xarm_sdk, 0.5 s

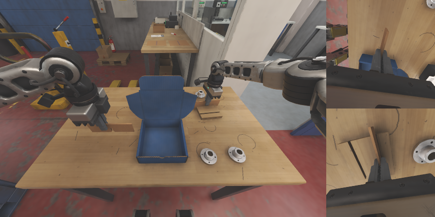R 595 -255 42, 0 0 -100, 99 13 0, 4. L 344 203 160, 0 0 -100, 100 1 0, 3. Base. Head 0 45. Camera 122 0 466, 71 0 -71, 0 -100 0
right.set_servo_cartesian([594.9, -255.2, 42.3, -179.9, 0.2, 97.5])
right.set_gripper_position(27)
left.set_servo_cartesian([344.1, 203.0, 160.5, -179.9, 0.1, 90.6])
left.set_gripper_position(22)
base.move(0.0, 0.0, 0.0)
head.move(0.0, 44.9)

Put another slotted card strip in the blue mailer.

right.set_servo_cartesian([542.5, -241.7, 127.1, -180.0, -0.3, 118.8])
right.set_gripper_position(2)
left.set_servo_cartesian([343.9, 203.1, 160.6, -179.9, 0.1, 90.6])
left.set_gripper_position(2)
base.move(-0.1, 0.0, 0.0)
